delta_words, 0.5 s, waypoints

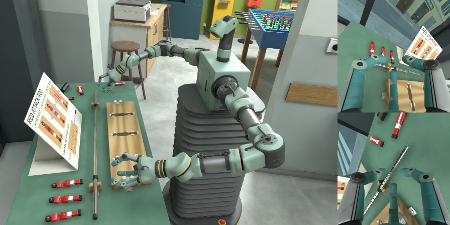R -373 787 1525, -69 71 -15, 69 70 16, 38, tips 0 -28 147, 23 13 146, -23 13 146. L -140 682 681, -94 30 15, -23 -90 37, 42, tips 0 30 146, 25 -14 146, -24 -14 146. Base. Camera 1695, 3 53 85, 100 -6 0

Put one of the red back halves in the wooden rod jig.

R left 12 down 24 near 3 open 4t500499500i502501501m498501501 L left 116 down 62 near 18 tipaway 9 ccw 32 tipright 18 open 7t500502501i504498501m496498501 B500500500
